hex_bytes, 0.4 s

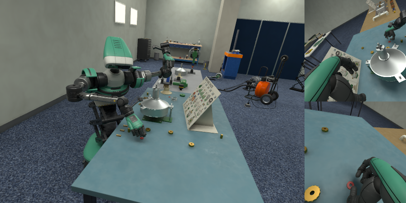R -15 573 900, 27 95 16, 54 -1 -84, 13, tips 17 26 106, 18 66 107, 7 43 73, -10 40 65, -21 39 59. L 129 287 1376, -4 98 -17, -37 15 92, 59, tips 15 -10 125, 24 -84 125, 7 -84 125, -10 -40 66, -22 -39 60. Base. Camera 598, 3 37 93, 100 -8 0

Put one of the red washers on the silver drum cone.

8027FA7FF800800800D678068018078068027F78008007F580B8008007FA80080080080080080080080063F800800800800800800800800800800800800800800800800800800
